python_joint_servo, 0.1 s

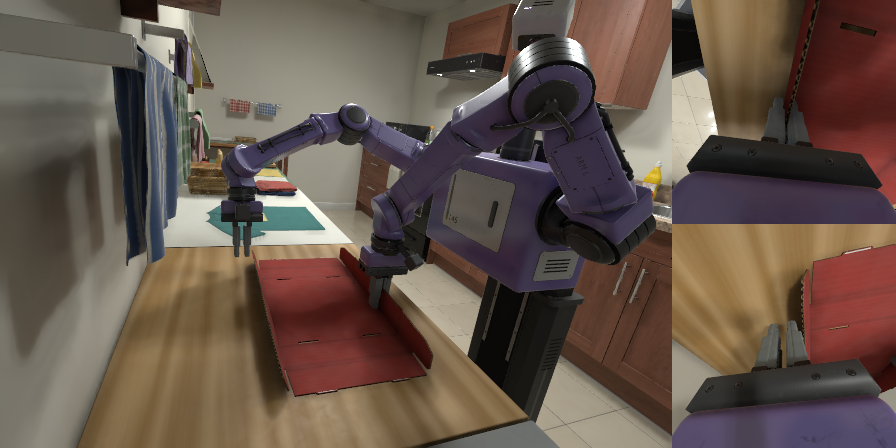R joints 118 20 34 66 -8 -73 -54, 624 -184 55, -1 24 -97, -100 0 1, 13. L joints 137 5 46 121 -41 -49 3, 350 20 15, 0 0 -100, 100 -1 0, 6. Torso joints 647. Base. Camera 690 623 393, -33 -90 -30, -94 32 11
right.servo_j([2.063, 0.353, 0.591, 1.149, -0.137, -1.280, -0.950])
right.gripper.move(0.013)
left.servo_j([2.383, 0.091, 0.807, 2.112, -0.719, -0.856, 0.048])
left.gripper.move(0.006)
torso.move(0.647)
base.move(0.000, 0.000, 0.000)

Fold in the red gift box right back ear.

right.servo_j([2.045, 0.377, 0.585, 1.158, -0.154, -1.245, -0.986])
left.servo_j([2.377, 0.090, 0.805, 2.110, -0.721, -0.853, 0.046])
left.gripper.move(0.000)
